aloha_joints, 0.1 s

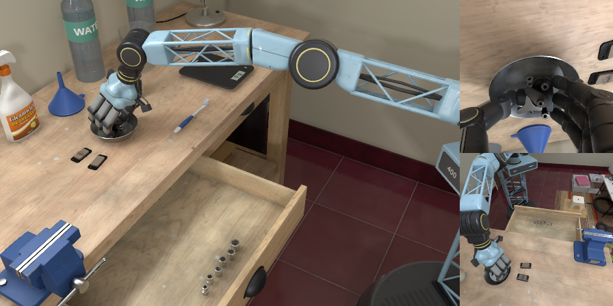R joints 37 77 25 23 -27 60 -62, 962 -563 917, 33 -20 -92, 79 59 15, 53, tips 0 -41 175, 30 31 178, 0 35 178, -30 35 178. Torso joints 478. Camera 935 712 1823, -19 -74 -64, -97 25 0
[0.641, 1.337, 0.440, 0.406, -0.468, 1.040, -1.075, 0.35, 0.000, -0.041, 0.175, 0.030, 0.031, 0.178, 0.000, 0.035, 0.178, -0.030, 0.035, 0.178, 0.478]

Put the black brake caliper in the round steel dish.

[0.641, 1.337, 0.440, 0.406, -0.468, 1.039, -1.075, 0.25, 0.000, -0.029, 0.173, 0.030, 0.024, 0.177, 0.000, 0.027, 0.177, -0.030, 0.029, 0.177, 0.478]
